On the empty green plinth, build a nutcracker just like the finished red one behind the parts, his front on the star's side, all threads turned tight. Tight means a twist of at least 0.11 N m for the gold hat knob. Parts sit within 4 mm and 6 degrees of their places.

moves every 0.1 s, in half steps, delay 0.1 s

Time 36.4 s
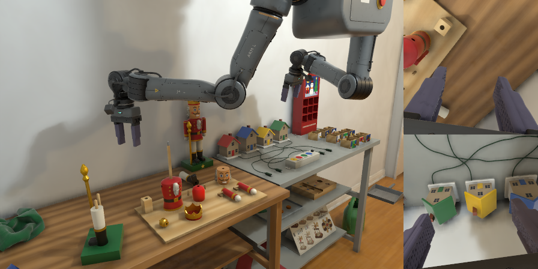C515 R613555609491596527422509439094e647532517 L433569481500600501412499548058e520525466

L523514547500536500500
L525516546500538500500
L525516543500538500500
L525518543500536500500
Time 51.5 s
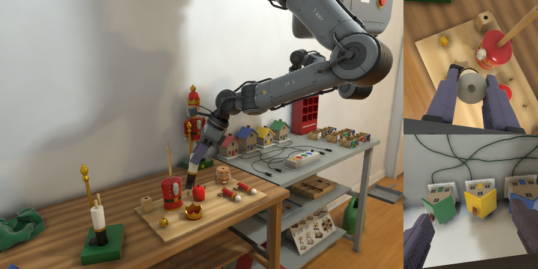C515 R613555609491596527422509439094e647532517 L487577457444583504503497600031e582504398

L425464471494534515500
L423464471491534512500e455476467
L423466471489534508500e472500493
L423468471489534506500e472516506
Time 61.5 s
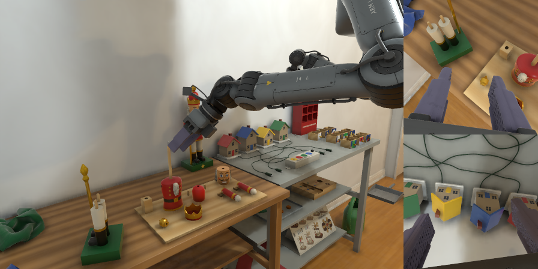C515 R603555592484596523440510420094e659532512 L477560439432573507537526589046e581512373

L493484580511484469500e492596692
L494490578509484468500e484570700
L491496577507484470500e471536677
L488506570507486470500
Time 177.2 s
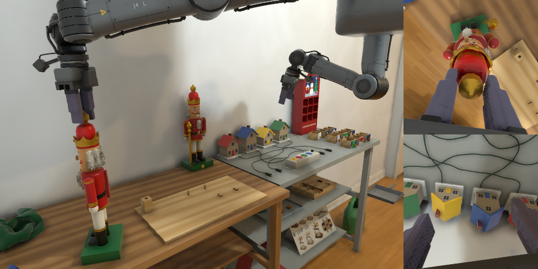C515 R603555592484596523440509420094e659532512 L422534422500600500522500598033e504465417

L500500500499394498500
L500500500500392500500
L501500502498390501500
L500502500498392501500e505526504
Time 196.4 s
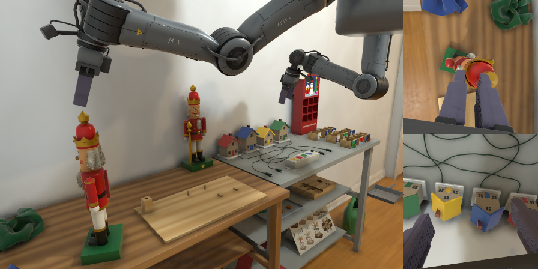C515 R603555592484596523440509420094e659532512 L426522412460592504466482592016e516496424

L545486483504500535500e558568544
L560492500501500527500e559560568
L564502532e553540593
L558510559498500494500e546524591
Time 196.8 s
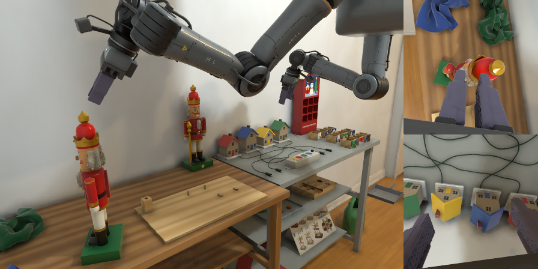C515 R603555592484596523440509420094e659532512 L437520410441580505471473592016e528511435

L540514570498500481500e533512563
L524514562497500477500e521508531
L512510549497500482500e516508511
L507508535498500491500
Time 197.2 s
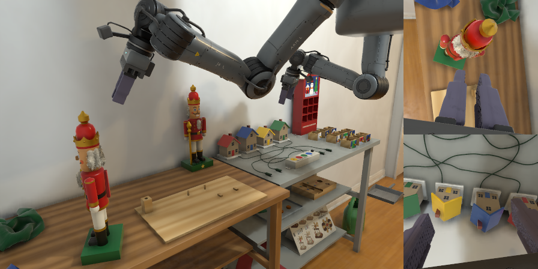C515 R603555592484596523440509420094e659532512 L445523424451587504468478592016e536514449

L502504519
hold
hold
hold
B505501496
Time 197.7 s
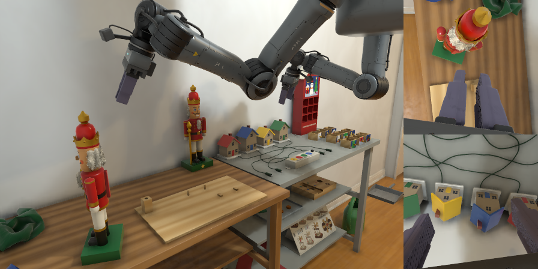C515 R603555592484596523440509420094e659532512 L445523427453588503468479592016e538515449

B517502486
B532503473
B544503463
B553503456
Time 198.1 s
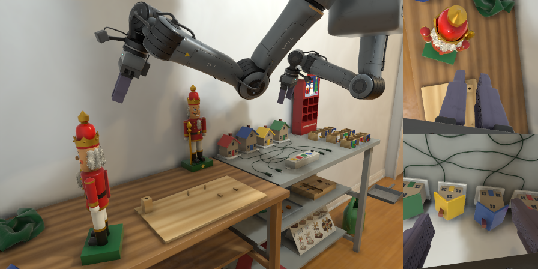C515 R602556597485596524437509423094e655532515 L438523438453588505472479594016e531515457

B557504452
B557504452
B552503456
B543503464
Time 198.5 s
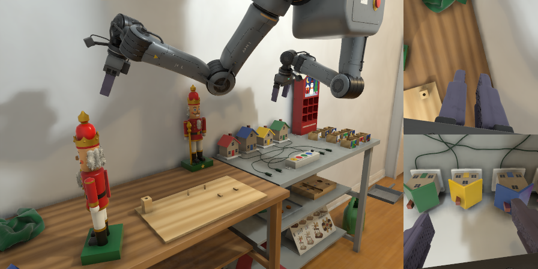C515 R600555615488596526427509433094e641532526 L416523481454588512485479597016e511515486

B531502474
B517501486
hold
hold
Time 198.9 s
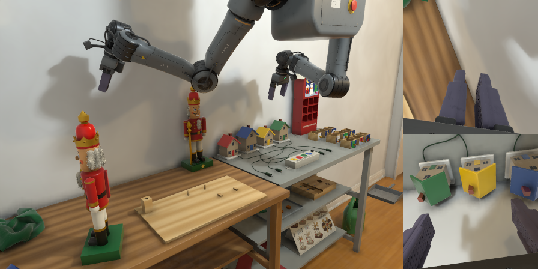C515 R601555626491596527421509439094e634532534 L406523508456588516493479598016e500515505

hold
hold
hold
hold
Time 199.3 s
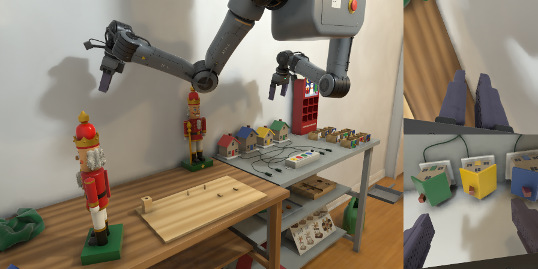C515 R601555626491596527421509439094e634532533 L406523507456588516493479598016e501515505

L495514481497500500500
L490530457492498496500
L485544434484494489500
L482554420476492485500
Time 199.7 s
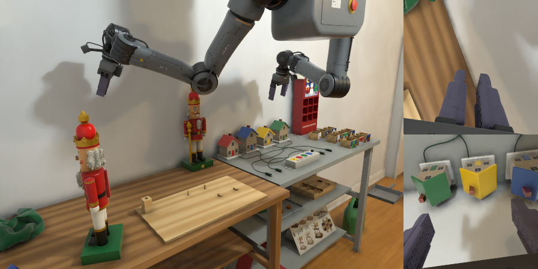C515 R601555626491596527421509439094e634532533 L405528501458590511492484598016e500516501

L482560410471492485500
L483564405470492483500
L483562405470492480500
L484562406470492480500
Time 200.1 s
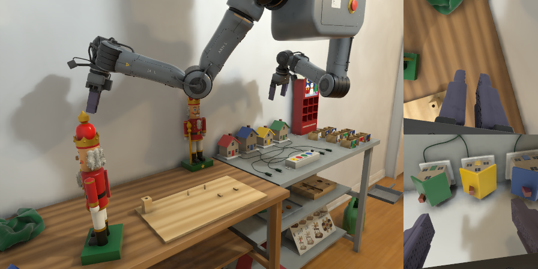C515 R601555626491596527421509439094e634532533 L401541481470595489485507599016e494518482

L487562407470492480500
L489564406470490480500
L490562407471490479500
L493560408471492479500
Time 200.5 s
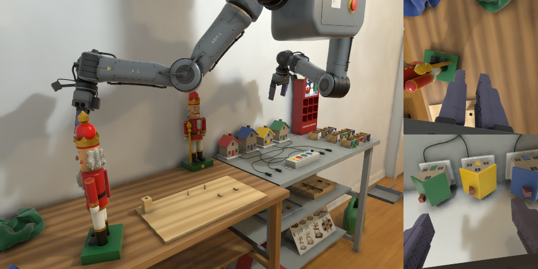C515 R601555626491596527421509439094e634532533 L398555461487593465481532593016e487512462

L498560411473492478500
L505560414474492479500
L510554424477492483500
L516546438481494485500
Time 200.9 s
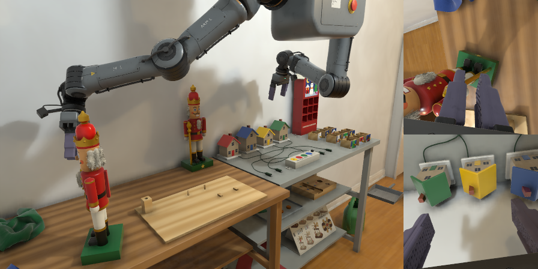C515 R601555626491596527421509439094e634532533 L398568441505584446483554583016e477499454

L519534455487498490500
L519526473494500495500
L513516488
hold
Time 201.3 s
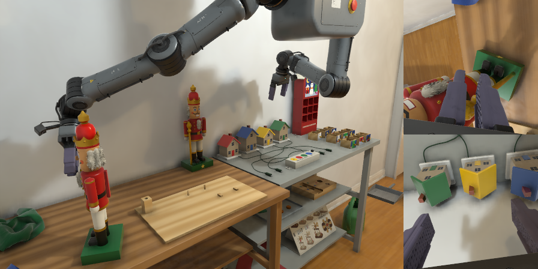C515 R601555626491596527421509439094e634532533 L402576431512579439485562577016e474496455

hold
hold
L507502502500498497500
L512502503
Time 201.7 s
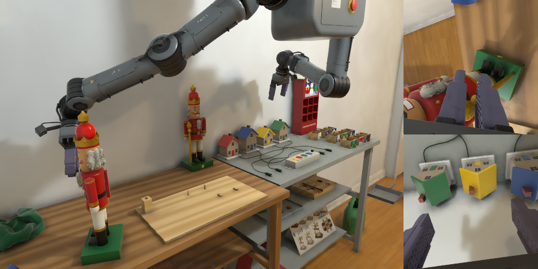C515 R601555626491596527421509439094e634532533 L402576432512579440485561577016e475496455

L512500503
L511500502
L508500497
hold
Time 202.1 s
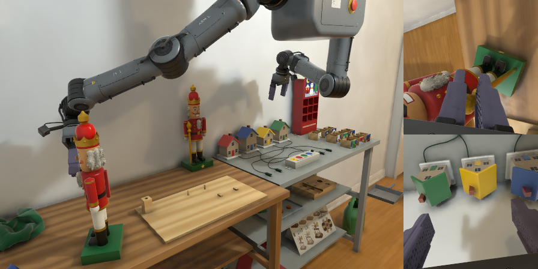C515 R601555626491596527421509439094e634532533 L405576432513579440485562577016e476498453

L502500493
L502500493
L502500493
L504500495
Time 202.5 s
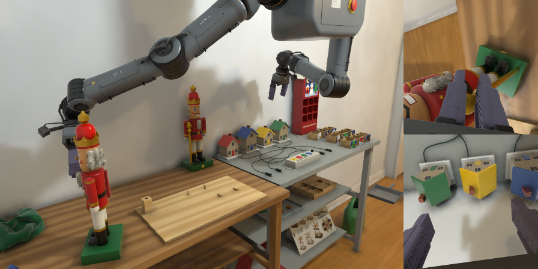C515 R601555626491596527421509439094e634532533 L406576431513579440485562577016e477498452

L509500498
L512500503
L512500503
L508500501
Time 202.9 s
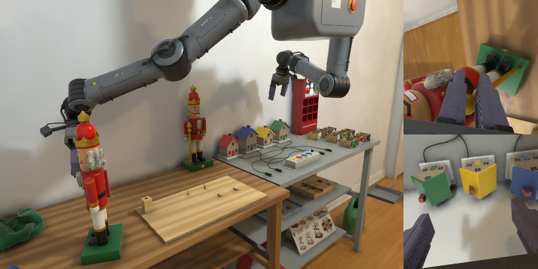C515 R601555626491596527421509439094e634532533 L407576431513579440485561577016e478499451

L504500499
L501500502
hold
hold
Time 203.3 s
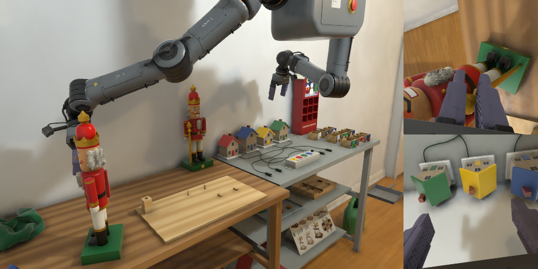C515 R601555626491596527421509439094e634532533 L408576431513579440485562577016e479500450

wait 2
L502500499
hold
L502500499
hold
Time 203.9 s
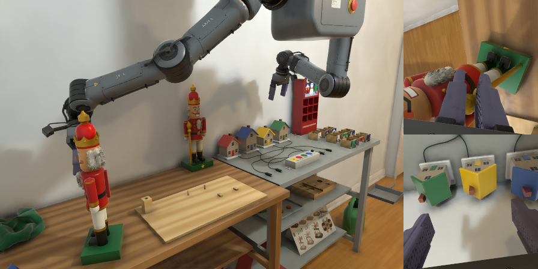C515 R601555626491596527421509439094e634532533 L409576431513579440485561577016e479500450

hold
L487496500
L470486497500500500540
L463460491500500500540
